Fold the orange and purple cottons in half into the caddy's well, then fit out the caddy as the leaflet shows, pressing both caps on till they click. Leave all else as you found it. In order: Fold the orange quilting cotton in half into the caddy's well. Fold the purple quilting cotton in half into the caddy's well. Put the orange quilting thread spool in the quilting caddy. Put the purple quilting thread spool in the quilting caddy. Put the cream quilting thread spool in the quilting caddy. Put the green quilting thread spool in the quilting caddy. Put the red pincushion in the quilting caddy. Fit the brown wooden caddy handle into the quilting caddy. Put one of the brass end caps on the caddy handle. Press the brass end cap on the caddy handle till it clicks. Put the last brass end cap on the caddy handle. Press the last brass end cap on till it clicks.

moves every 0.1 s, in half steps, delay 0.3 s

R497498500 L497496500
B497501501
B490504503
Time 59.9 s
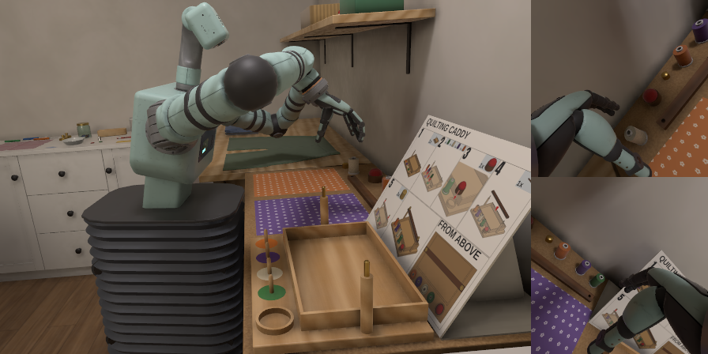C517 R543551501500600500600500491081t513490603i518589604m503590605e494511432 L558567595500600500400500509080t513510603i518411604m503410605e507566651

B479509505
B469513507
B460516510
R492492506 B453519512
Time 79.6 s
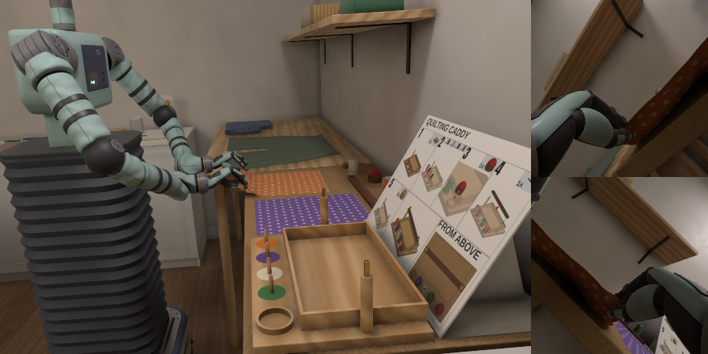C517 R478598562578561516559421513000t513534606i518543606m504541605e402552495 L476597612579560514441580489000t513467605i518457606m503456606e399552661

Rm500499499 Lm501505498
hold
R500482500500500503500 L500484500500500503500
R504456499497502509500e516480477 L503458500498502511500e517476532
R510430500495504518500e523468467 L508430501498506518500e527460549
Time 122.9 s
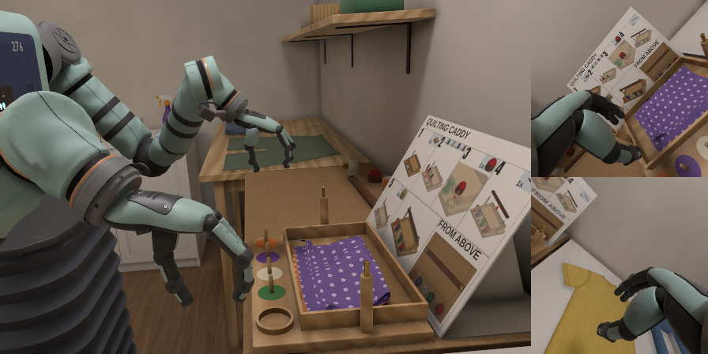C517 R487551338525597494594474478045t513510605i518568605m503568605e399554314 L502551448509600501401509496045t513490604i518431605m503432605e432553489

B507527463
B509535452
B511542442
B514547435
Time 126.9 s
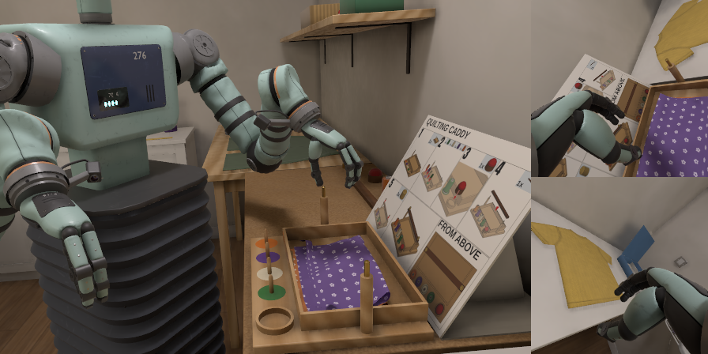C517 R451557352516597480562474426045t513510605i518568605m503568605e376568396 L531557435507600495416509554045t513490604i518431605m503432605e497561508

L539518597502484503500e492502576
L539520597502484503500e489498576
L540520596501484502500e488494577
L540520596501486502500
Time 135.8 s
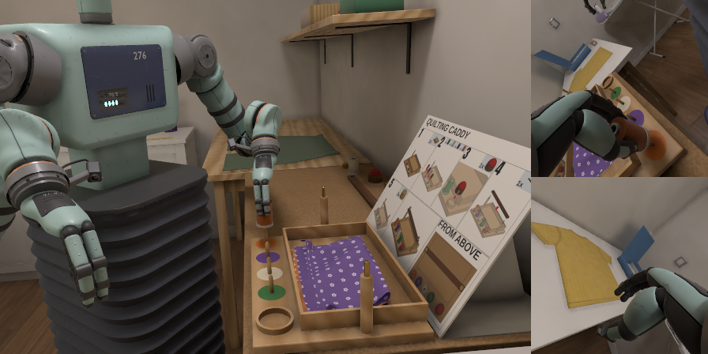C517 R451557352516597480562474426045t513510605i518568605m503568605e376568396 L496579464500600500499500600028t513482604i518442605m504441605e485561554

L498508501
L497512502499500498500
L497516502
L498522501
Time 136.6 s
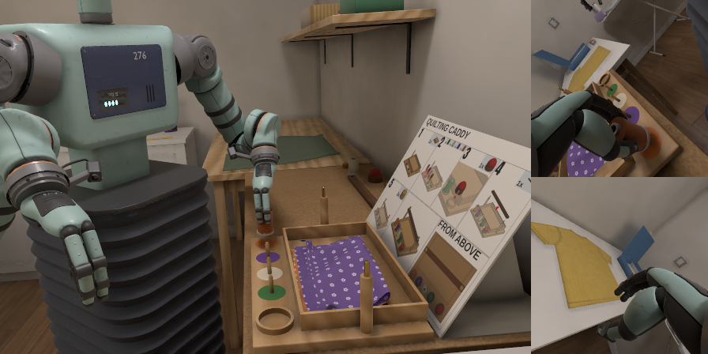C517 R451557352516597480562474426045t513510605i518568605m503568605e376568396 L496586464501600500499500600028t513482604i518442605m504441605e481562556

Le496502501
hold
hold
Lt501490498i499506499m500504499
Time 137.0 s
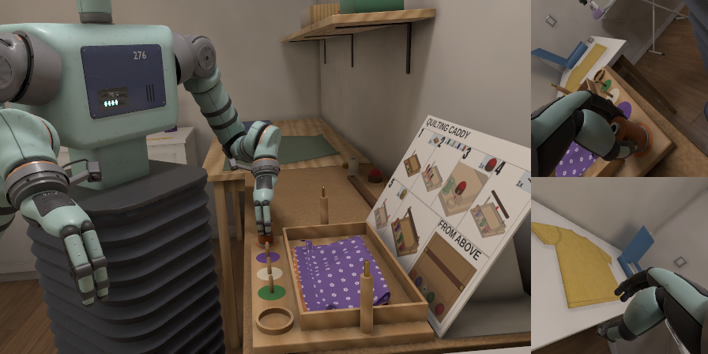C517 R451557352516597480562474426045t513510605i518568605m503568605e376568396 L496591464501600499499501600028t513482604i518442605m504441605e477563556

Lt500497500i500502500m500501500
Lt500501500i500499500m500499500
Lt500501500i500499500m500499500
Lt500501500i500498500m500498500
Lt500502500i500498500m500497500
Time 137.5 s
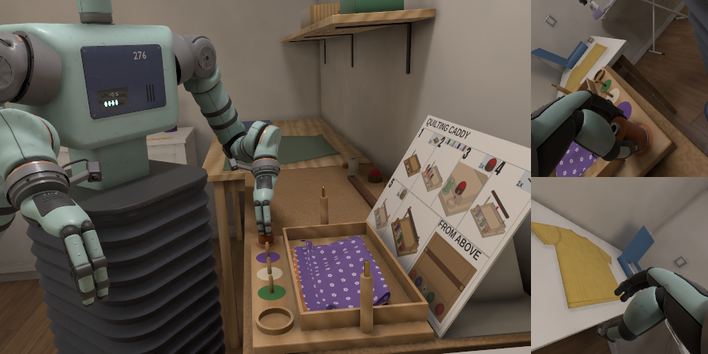C517 R451557352516597480562474426045t513510605i518568605m503568605e376568396 L496591464501600499499501600030t513483605i518441605m503440605e477563556

Lt500503500i500497500m500496500
Li500497500
Lt500501500i500497500
hold
L498492501t500501500i500497500m500498500
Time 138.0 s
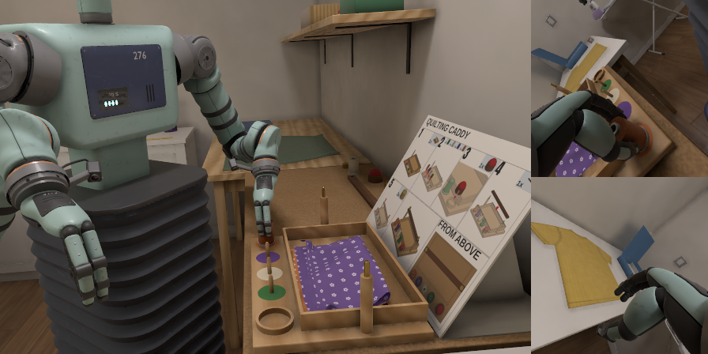C517 R451557352516597480562474426045t513510605i518568605m503568605e376568396 L496591464501600500499500600036t513486605i518438605m503436605e477563556

L498474501t500502500
L503454505m500498500
L521450520500490500500t500502500i500498500m500498500
L539458539500480500500e509480528
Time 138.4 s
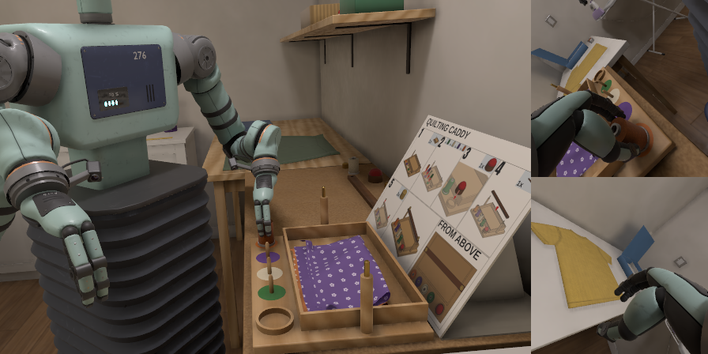C517 R451557352516597480562474426045t513510605i518568605m503568605e376568396 L496589464501600499499501600040t513487605i518434605m503434606e478563556

L561472555500472500500e497478541
L575482565500466500500t500501500e493474546
L581488568500464500500e493474542
L585490565500462500500e491478533
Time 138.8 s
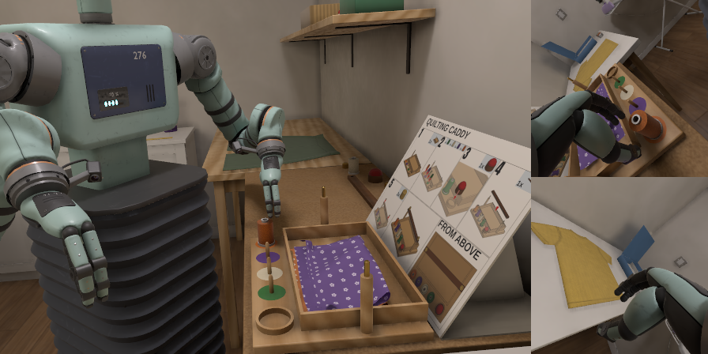C517 R451557352516597480562474426045t513510605i518568605m503568605e376568396 L504580472501600500486501599043t513489605i518433605m503432606e481558561

L588494563500462500500e494484523
L590496562502462499500i499499500m500499500e500486517
L590498559502464499500e504490509
L592498558502464499500i500499500e509494503
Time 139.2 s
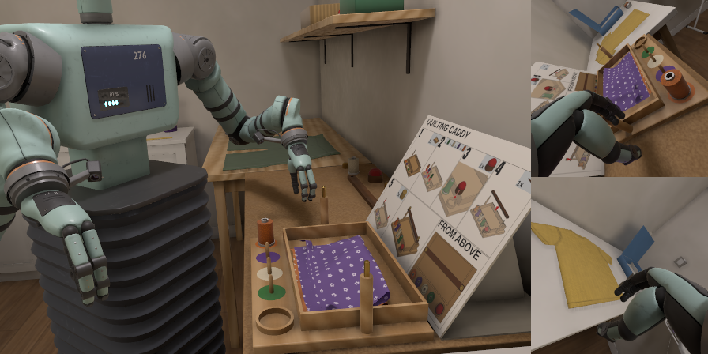C517 R451556352516596480562474426045t513510605i518568605m503568605e376568396 L523578486500600499459501591044t513489605i518433605m503432606e480553569

L593500557502462499500
L592502555502462499500t500501500
L593502552500462497500
L595502553499462498500
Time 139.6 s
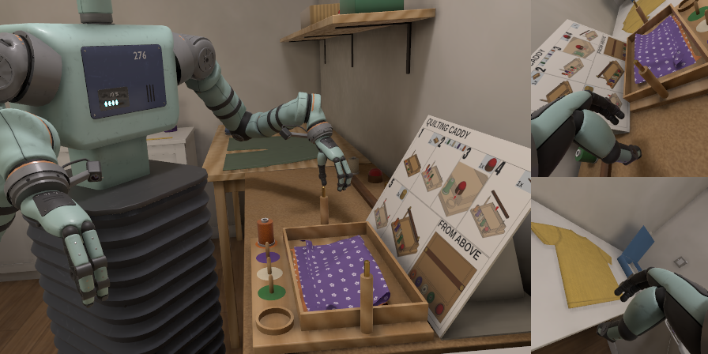C517 R451557352516597480562474426045t513510605i518568605m503568605e376568396 L543579498500600500436500576045t513489605i518432605m503431606e482551570

L594506551500462500500e532502475
L595508548502462499500e536504468
L594508547502464499500e539500465
L587508541502466499500
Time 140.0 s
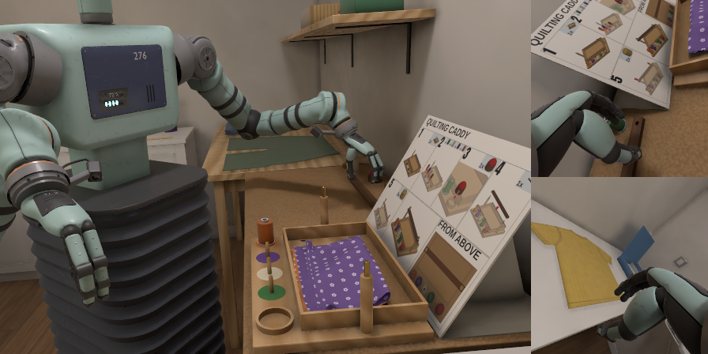C517 R451556352516596480562474426045t513510605i518568605m503568605e376568396 L562579508500600499419500558046t513490605i518432605m503431606e487550568

L569510532502472499500
L547510521502480499500
L522504511
hold
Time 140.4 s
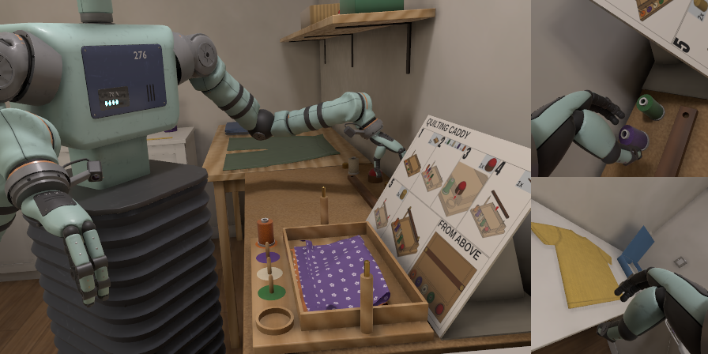C517 R451557352516597480562474426045t513510605i518568605m503568605e376568396 L583582518499600499406499533046t513490605i518432605m503431606e497550560

hold
hold
hold
hold
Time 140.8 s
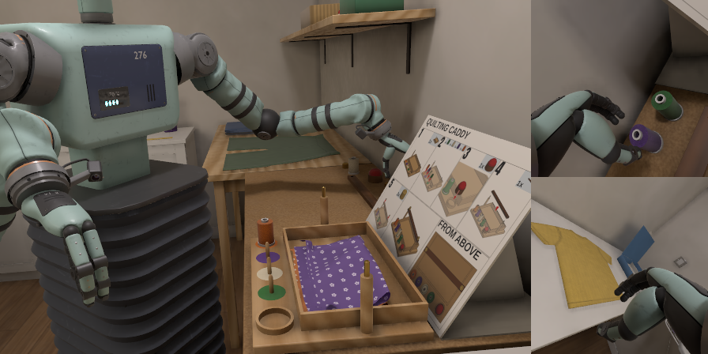C517 R451556352516596480562474426045t513510605i518568605m503568605e376568396 L586583520499600500405500530046t513490605i518432605m503431606e499549558

L500512497
L502528496
L500536497
L499538498
L497536500
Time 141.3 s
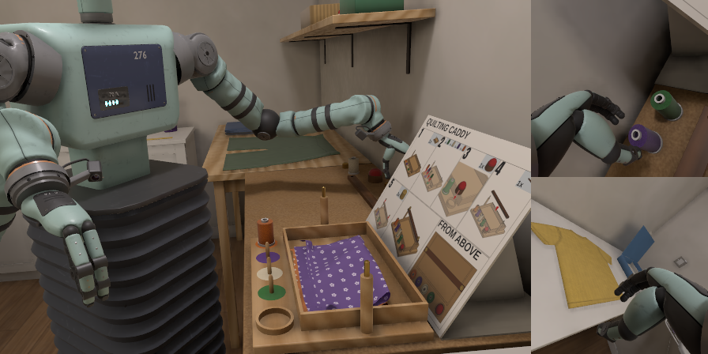C517 R451556352516597480562474426045t513510605i518568605m503568605e376568396 L587584519499600500405500530046t513490605i518432605m503431606e499550558

L497528500
L498514501
hold
hold
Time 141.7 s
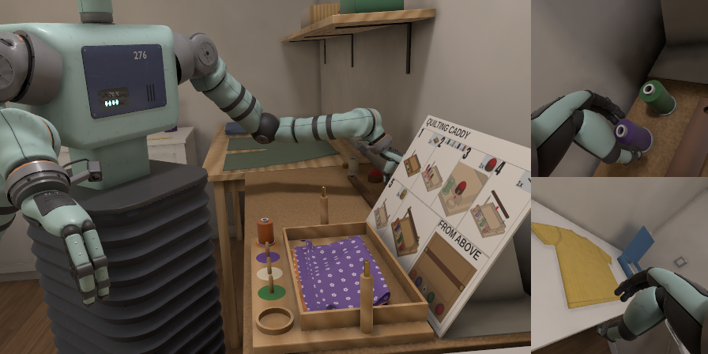C517 R451556352516597480562474426045t513510605i518568605m503568605e376568396 L587594519499600500405500530046t513490605i518432605m503431606e498552555

Lt500497500i500503500m500503500
Lt500495500i500505500m500505500
Li500505500m500505500
Lt500495500i500505500m500506500
Lt500496500i500505500m500505500
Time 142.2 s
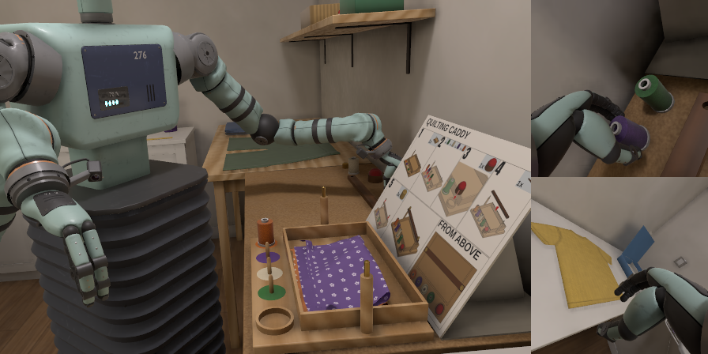C517 R451556352516597480562474426045t513510605i518568605m503568605e376568396 L587595519500600500405500530045t513490605i518432605m503432606e498552555

Lt500496500i500506500m500506500
Lt500496500i500506500m500506500
Lt500499500i500501500m500501500
Lt500493499i500503499m500501499
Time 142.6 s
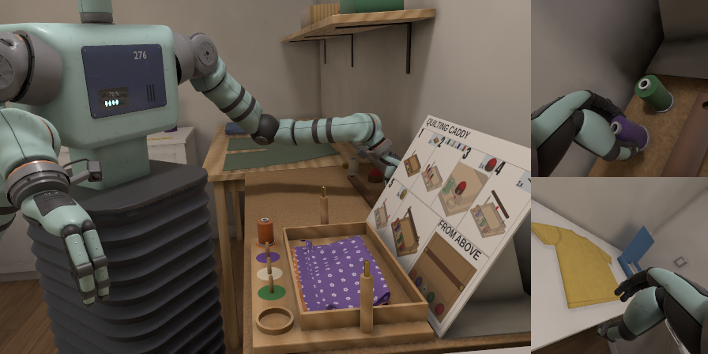C517 R451556352516597480562474426045t513510605i518568605m503568605e376568396 L587595519500600500405500530032t513484605i518439606m503440606e498552555

L497498500t501488497i499506498m500502498
Lt501485497i499508498m500504498
Lt501487497
Lt501487497i500509498m501506499
hold
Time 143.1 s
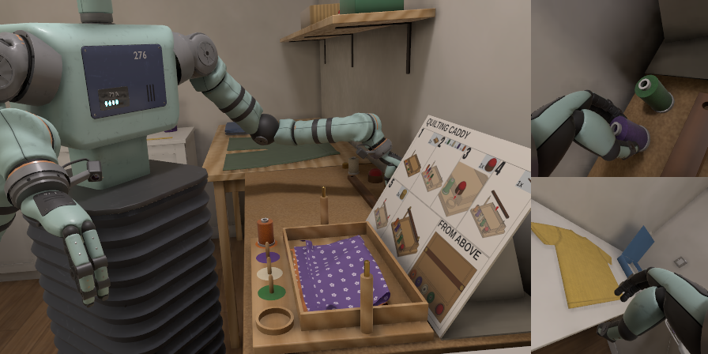C517 R451556352516597480562474426045t513510605i518568605m503568605e376568396 L587596519500600500405500530028t513482604i518441605m503441605e497553555

hold
L488476496502504499500
L473456489502508499500
L452444480500516500500
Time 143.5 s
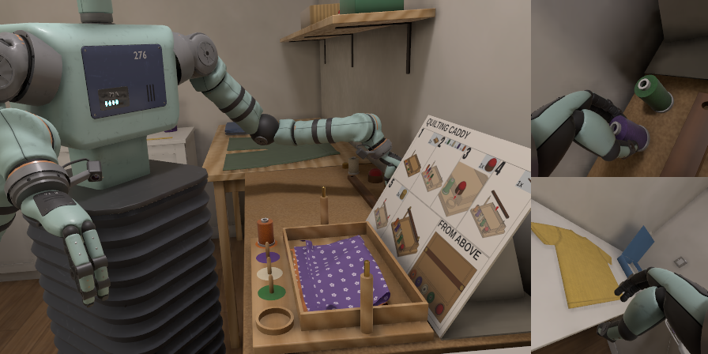C517 R451556352516597480562474426045t513510605i518568605m503568605e376568396 L587596519500600500405500530028t513482604i518441605m504441605e497553555

L432438469500522500500
L421440460498524501500
L416444454498526501500
L414448450498526501500e480496524
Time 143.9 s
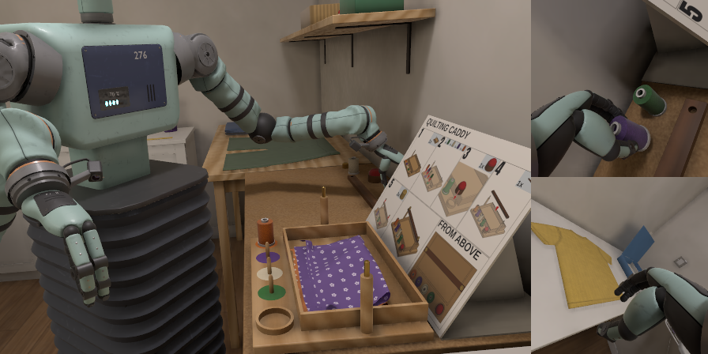C517 R451556352516597480562474426045t513510605i518568605m503568605e376568396 L581588517500600501407500536028t513482604i518441605m504441606e495552559

L413454449498524501500e484498516
L413458446500522503500e489496512
L412462444500522503500e497494507
L413468441500520503500e501498502
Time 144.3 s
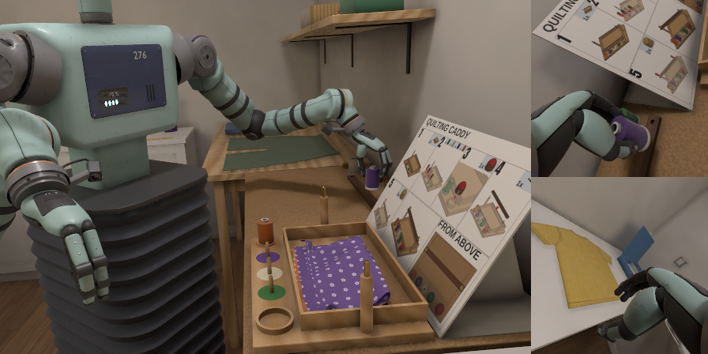C517 R451557352516597480562474426045t513510605i518568605m503568605e376568396 L561575506501600500416501554028t513482604i518441605m504441606e489550567

L413474439500520500500e508502494
L414478433500520500500e511506485
L415484430500518503500e516512474
L416488429500518503500e516516464
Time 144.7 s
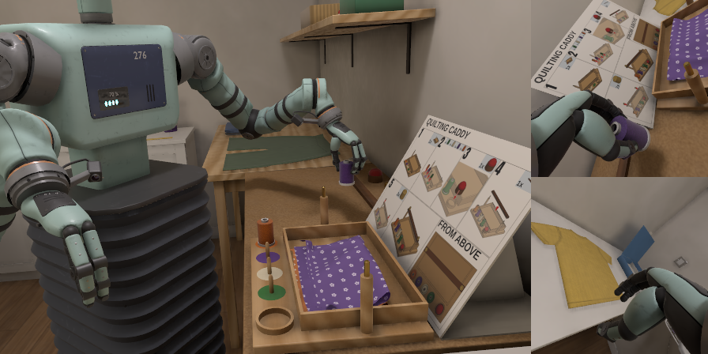C517 R451557352516597480562474426045t513510605i518568605m503568605e376568396 L543568494501600500425500567028t513482604i518441605m504441606e489550567

L418496428498516501500e517524454
L421504426498516501500e512530443
L423510425498516501500e506534435
L426516422498514501500e497536429
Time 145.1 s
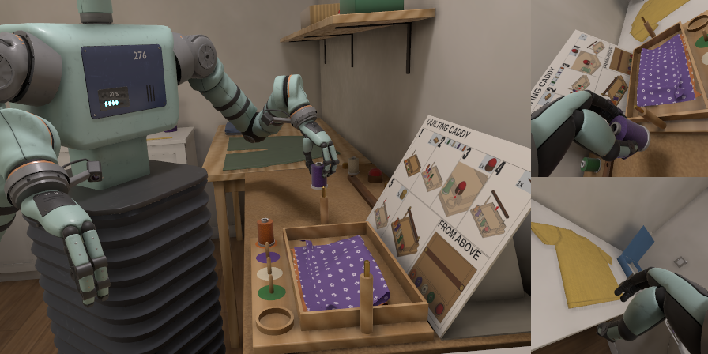C517 R451557352516597480562474426045t513510605i518568605m503568605e376568396 L527566481501600501434500575028t513482604i518441605m504441606e491553562

L431526422498512501500
L437534424498512501500
L446538433500510500500
L460538450500508500500
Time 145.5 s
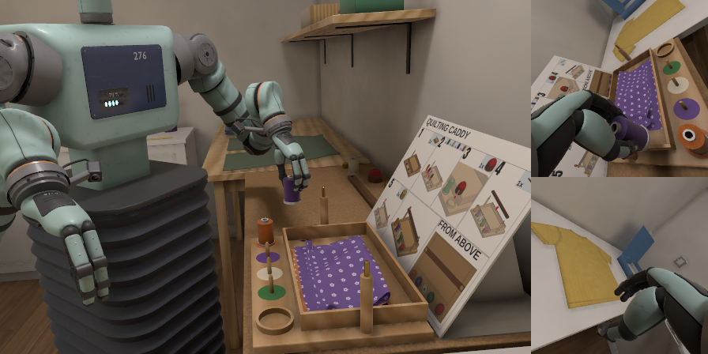C517 R451557352516597480562474426045t513510605i518568605m503568605e376568396 L510569464501600500443500582028t513482604i518441605m504441606e492560548

L475532468498506501500
L488516486
hold
L500498503
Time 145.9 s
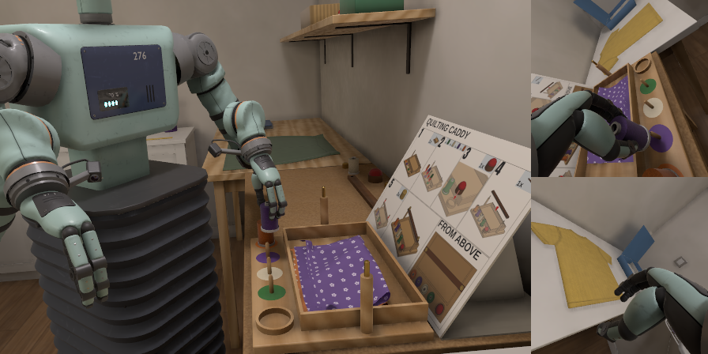C517 R451557352516597480562474426045t513510605i518568605m503568605e376568396 L498578448501600501450500586028t513482604i518441605m504441606e488566535

hold
hold
L500498503
L500502503
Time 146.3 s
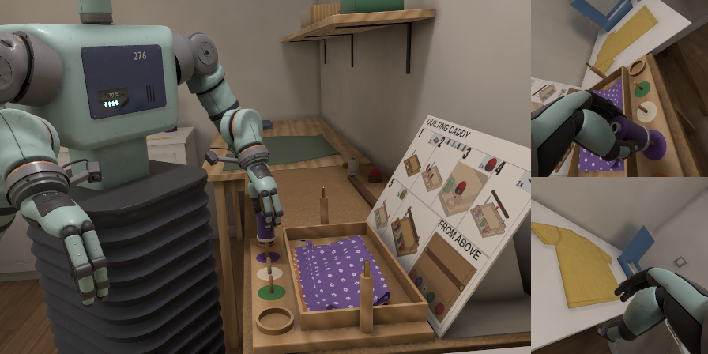C517 R451557352516597480562474426045t513510605i518568605m503568605e376568396 L497580447500600500450500587028t513482604i518441605m504441606e487566535

L500504503t502487497i499509498
L500506503499500498500
L500512503
L500516503
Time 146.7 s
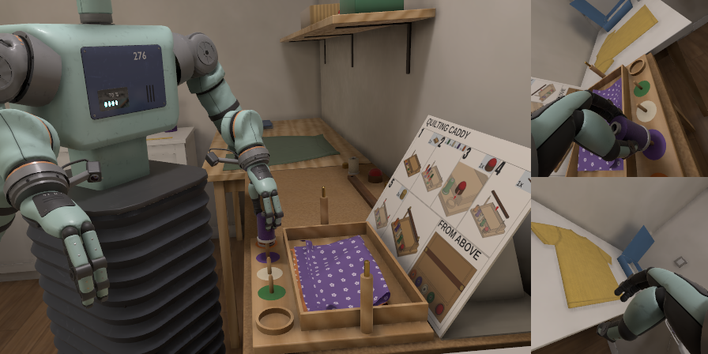C517 R451557352516597480562474426045t513510605i518568605m503568605e376568396 L497581447500600500450500587028t513482604i518441605m504442606e487566536

L500520503
L497526502
L498530501
L500528503
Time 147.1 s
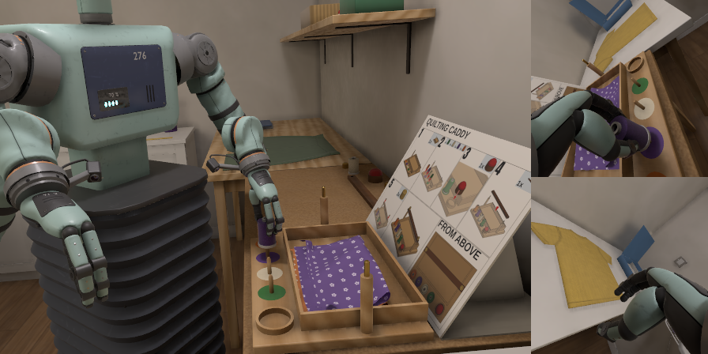C517 R451557352516597480562474426045t513510605i518568605m503568605e376568396 L497584448501600500450501587028t514482604i518441605m504442606e487566537

L500516503
L498504501
hold
hold
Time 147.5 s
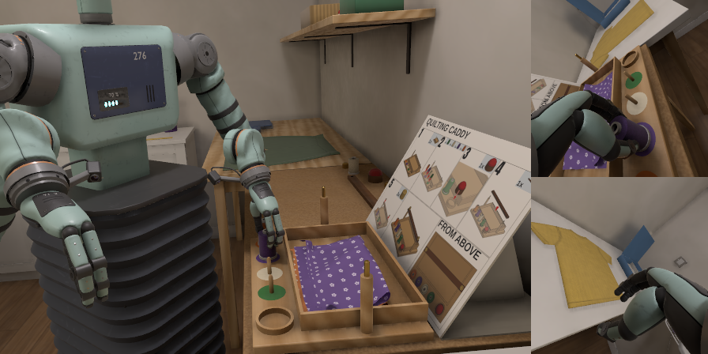C517 R451557352516597480562474426045t513510605i518568605m503568605e376568396 L497591448501600500450501587028t514482604i518441605m504442606e486566540

Lt500490498i499507498m500504498
Lt500497500i500502500m500501500
Lt500501500i500499500m500499500
Lt500501500i500498500m500498500
Lt500501500i500498500m500498500
Lt500502500i500498500m500497500
Lt500504500i500497500m500497500
Lt500503500i500496500m500496500
Lt500501500
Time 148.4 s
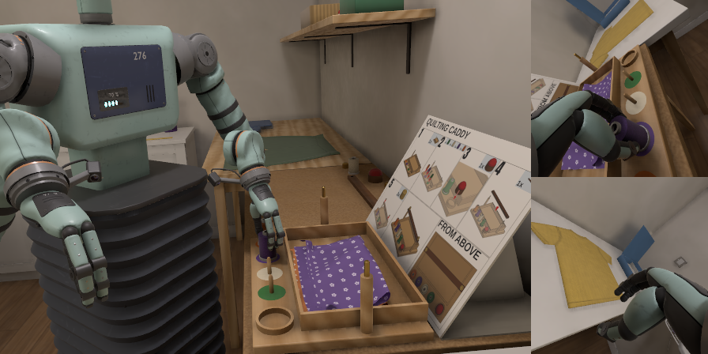C517 R451557352516597480562474426045t513510605i518568605m503568605e376568396 L497591448501600500450501587033t513485605i518439605m504439606e486566540

Lt500499500
L498492501t499501500i500498500m500497500
L498474501
L501454504i499498500
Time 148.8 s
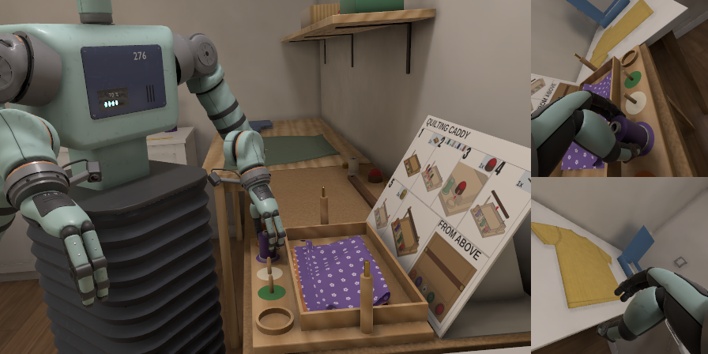C517 R451557352516597480562474426045t513510605i518568605m503568605e376568396 L497591448501600500450501587039t513487605i518435605m504435606e486566540

L510450522502496499500t500502500m500499500
L522454546500492500500t500501500
L534468569500490500500i500499500
L543482587500486500500m500499500
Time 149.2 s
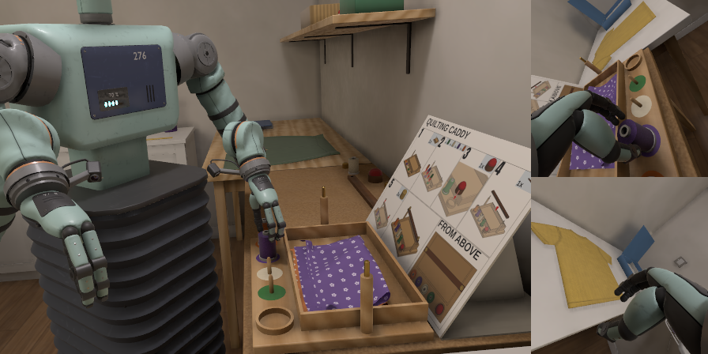C517 R451557352516597480562474426045t513510605i518568605m503568605e376568396 L498584449501600500449501586042t513488605i518433605m503433606e486566539

L546492594500484500500
L548496596500484500500
L548496593502482499500
L547498592502482499500
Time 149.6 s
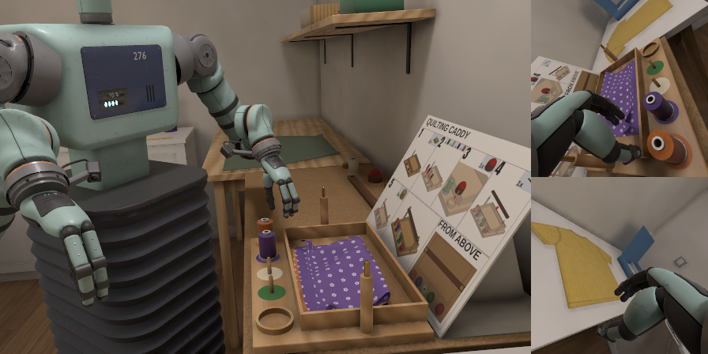C517 R451557352517597480562474426045t513510605i518568605m503568605e376568396 L506579464500600499442501582043t513489605i517433605m503432606e487562550

L546498594502482499500
L545498596500480500500t500501500
L546500594500480500500
L546500594502480499500
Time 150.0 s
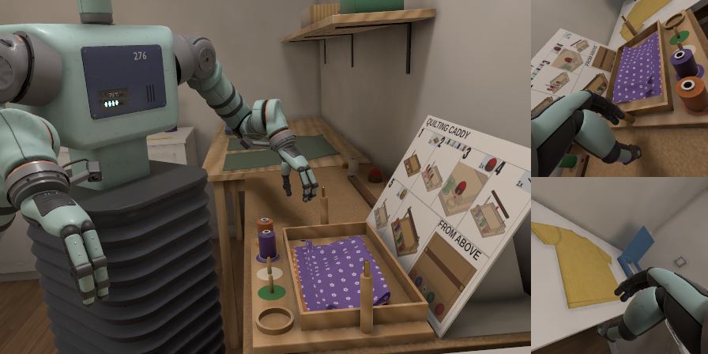C517 R451557352517597480562474426045t513510605i518568605m503568605e376568396 L519579487500600500431500572044t513489605i518432605m503432606e482547575

L545500593502478499500
L545502593502476499500
L544502594502476499500
L544500594502476499500i500499500
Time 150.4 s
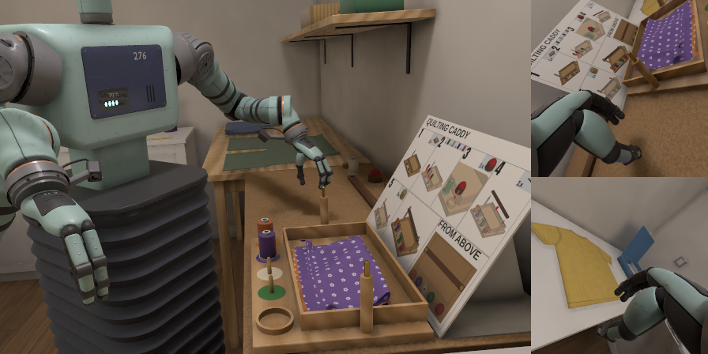C517 R451556352517596480562474426045t513510605i518568605m503568605e376568396 L529579508500600499420500560044t513489605i518432605m503432606e474535587

L545500596502476499500
L544502594500476500500
L544502594500474500500
L544502594502472499500e486494505
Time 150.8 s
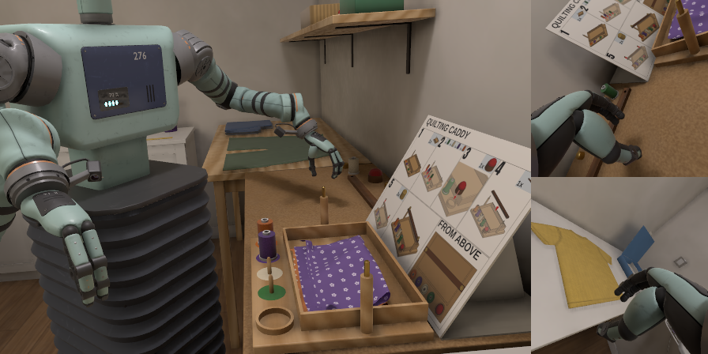C517 R451556352517596480562474426045t513510605i518568605m503568605e376568396 L540580529500600500411500545045t513489605i518432605m503432606e468527592

L544500594502472499500e491500501
L541502593502472499500
L539502595502472499500
L539502595503472500500
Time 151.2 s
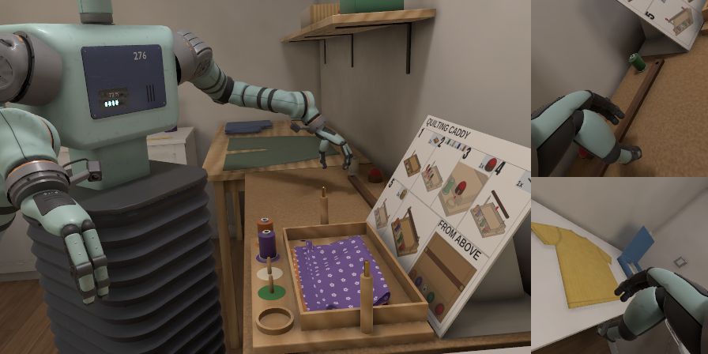C517 R451556352516596480562474426045t513510605i518568605m503568605e376568396 L550581550500600499404500526045t513490605i518432605m503432606e465525594

L542502595503470500500
L542502595500468500500
L539500595500468500500
L536500594503468500500
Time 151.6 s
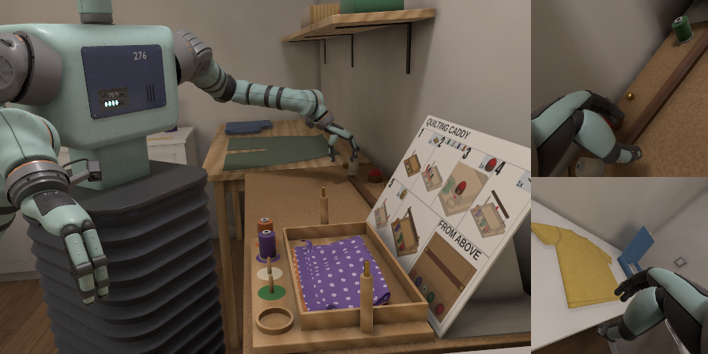C517 R451556352517596480562474426045t513510605i518568605m503568605e376568396 L559582571500600500400500505045t513490605i518432605m503432606e467523594

L534500594503468500500
L532500588502470499500
L523502567502476499500
L513504547503482500500
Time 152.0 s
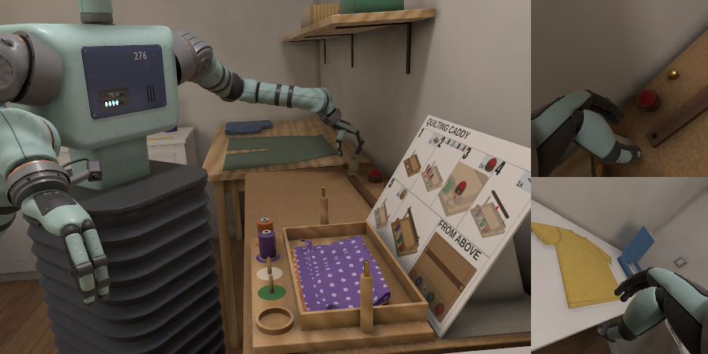C517 R451556352516596480562474426045t513510605i518568605m503568605e376568396 L568582593500600499402500481045t513490605i518432605m503432606e473523593

L506502523
L501498504
hold
hold
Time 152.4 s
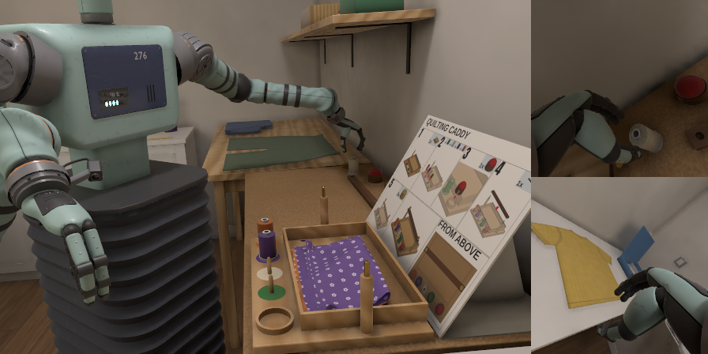C517 R451556352516596480562474426045t513510605i518568605m503568605e376568396 L572583604500600500405500468045t513490605i518432605m503432606e478524591

hold
hold
L498496497
hold
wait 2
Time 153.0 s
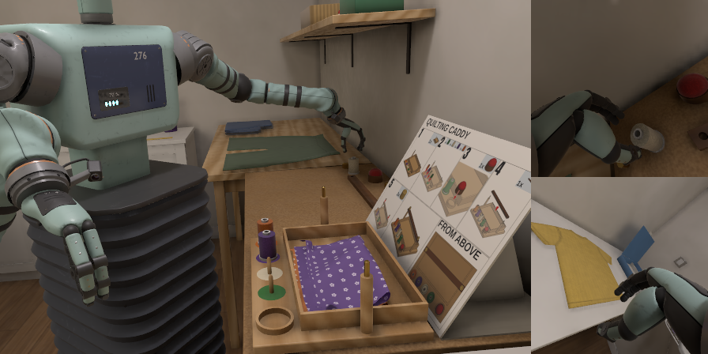C517 R451556352516596479562474426045t513510605i518568605m503568605e376568396 L572583604500600500405500468045t513490605i518432605m503432606e478524591

L502512496
L504528495
L504536495
L500538497
L498536497
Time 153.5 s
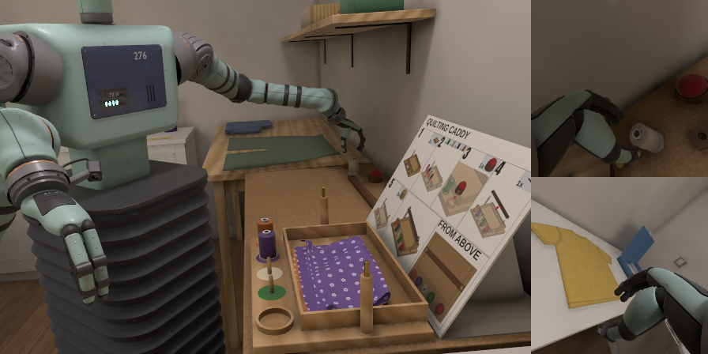C517 R451556352516596479562474426045t513510605i518568605m503568605e376568396 L572585603500600500405500468045t513490605i518432605m503432606e479526590

L499528498
L497514500
hold
hold
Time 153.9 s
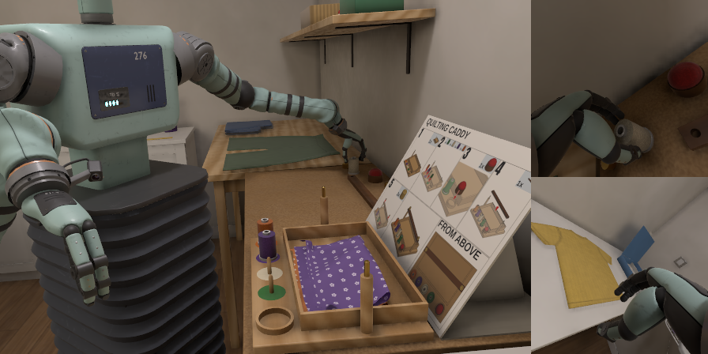C517 R451556352516596480562474426045t513510605i518568605m503568605e376568396 L573594603500600500405500468045t513490605i518432605m503432606e480531587

L499496498t500497500i500503500m500503500
Lt500495500i500505500m500506500
Lt500495500
Lt500495500i500505500m500506500
Lt500496500i500505500m500506500
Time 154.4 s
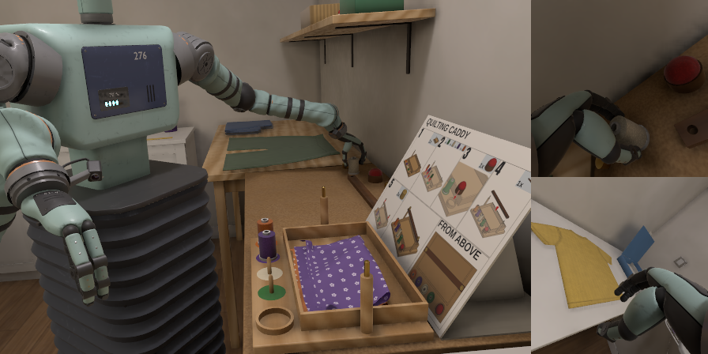C517 R451556352516596479562474426045t513510605i518568605m503568605e376568396 L573596603500600500405500468042t513488605i518433605m503433606e481531587

Lt500496500i500506500m500506500
Lt500501500i500506500m500501500
Li500506500m500500499
Lt500494499i500502499m500503499
